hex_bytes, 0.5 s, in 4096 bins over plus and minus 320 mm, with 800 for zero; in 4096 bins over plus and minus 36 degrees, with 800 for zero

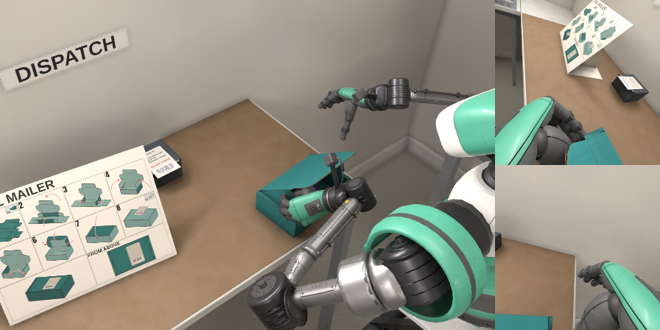R 243 924 1147, -39 92 1, -39 -18 90, 96, tips 15 -12 123, 21 106 124, 4 107 126, -12 107 122, -28 104 102. L 114 1011 941, -31 56 77, 83 -23 50, 0, tips 14 -37 124, 21 -52 125, 4 -53 125, -12 -54 122, -27 -50 110. Base. Camera 1137, 1 69 72, 100 -1 0

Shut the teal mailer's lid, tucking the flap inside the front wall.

A176998459055763BC000800800800800800800800800800800800800800800800800800800800800800FFF800800800800800800800800800800800800800800800800800800
